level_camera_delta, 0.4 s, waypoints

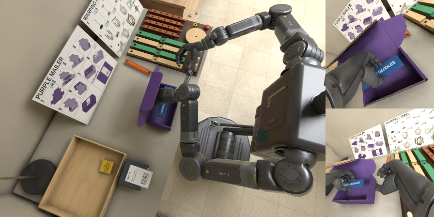R 99 829 519, -43 54 -72, -86 -1 51, 26, tips 15 27 124, 21 67 125, 4 68 125, -13 68 121, -28 70 109. L 11 889 344, 0 100 0, 96 0 -27, 35, tips 15 -21 124, 21 -71 125, 4 -71 125, -12 -71 122, -28 -68 110. Base. Camera 999, 0 95 31, 100 0 0

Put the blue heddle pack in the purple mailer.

R500500501500500500501t500500500i500500500m500500500r500500500l500500500 L500549499500502500485t499479494i500511497m500506498r500504499l500500500 B500500500
